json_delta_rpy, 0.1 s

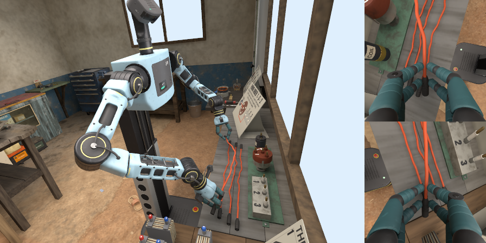R 381 -303 78, 35 27 -90, 92 -29 27, 4, tips 19 -9 132, 19 11 132, -19 13 131, -19 -13 131. L 370 151 98, 28 -32 -90, -94 -27 -20, 4, tips 18 9 132, 19 -10 132, -19 -13 132, -19 13 131. Base. Camera 484 -825 708, -32 84 -44, 95 31 -11

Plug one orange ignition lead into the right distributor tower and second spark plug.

{"right": {"position": {"x": 7.2, "y": 3.3, "z": 7.0}, "rotation": {"roll": 4.1, "pitch": -3.3, "yaw": -2.9}, "grip": 0.00}, "left": {"position": {"x": 6.8, "y": -4.9, "z": 9.0}, "rotation": {"roll": -4.2, "pitch": -2.6, "yaw": 2.1}, "grip": 0.00}}
